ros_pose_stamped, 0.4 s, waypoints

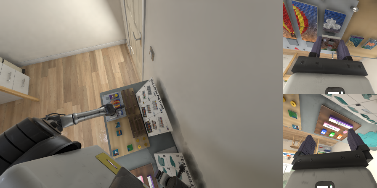R 75 -210 1077, -20 7 -98, -7 -100 -6, 94. L 213 318 882, 0 0 -100, -62 -79 0, 44. Base. Camera 207 31 1795, 30 20 -93, 56 -83 0
right_pose: {position: {x: 0.0752, y: -0.2099, z: 1.0772}, orientation: {x: -0.994, y: 0.031, z: 0.103, w: 0.033}}
right_gripper: {position: 0.0940}
left_pose: {position: {x: 0.2130, y: 0.3182, z: 0.8823}, orientation: {x: -0.945, y: 0.326, z: 0.000, w: 0.001}}
left_gripper: {position: 0.0444}
base: {forward: 0.0000, left: 0.0000, turn_left: 0.000}

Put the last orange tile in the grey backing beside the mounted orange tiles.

right_pose: {position: {x: 0.0744, y: -0.2104, z: 1.0772}, orientation: {x: -0.994, y: 0.031, z: 0.104, w: 0.033}}
left_pose: {position: {x: 0.2135, y: 0.3190, z: 0.8699}, orientation: {x: -0.942, y: 0.336, z: 0.000, w: -0.001}}
left_gripper: {position: 0.0347}
base: {forward: 0.0000, left: -0.0001, turn_left: 0.000}
